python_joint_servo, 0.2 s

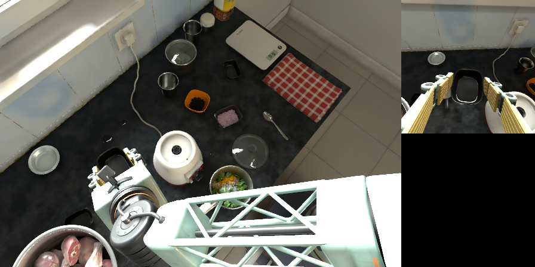R joints 0 24 107 -59 39 -79, 850 -184 245, 39 -54 -75, -83 -56 -3, 79. Torso joints 20. Base. Camera 654 7 966, -5 -36 -93, -100 3 4
arm.servo_j([0.001, 0.411, 1.859, -1.037, 0.682, -1.377])
arm.gripper.move(0.079)
torso.move(0.020)
base.move(0.000, 0.000, 0.000)

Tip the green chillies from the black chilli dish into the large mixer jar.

arm.servo_j([0.045, 0.460, 1.807, -1.166, 0.567, -1.396])
arm.gripper.move(0.074)
